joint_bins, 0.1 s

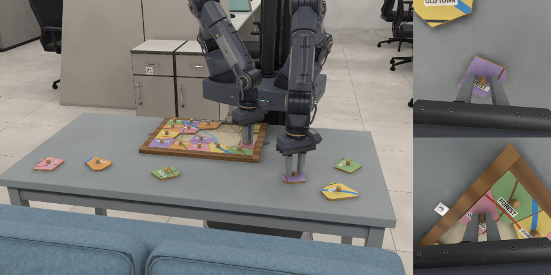R joints -27 64 10 101 -48 37 16, 378 58 810, 0 0 -100, 87 -49 0, 12. L joints -8 59 -28 86 6 37 33, 528 262 803, 0 0 -100, 71 -71 0, 29. Torso joints 548. Base. Camera 1714 516 1450, -83 -38 -41, -41 91 -2

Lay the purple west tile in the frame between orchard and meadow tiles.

128 128 128 127 128 129 128 67 127 127 128 130 128 126 128 21 128 128 128 128
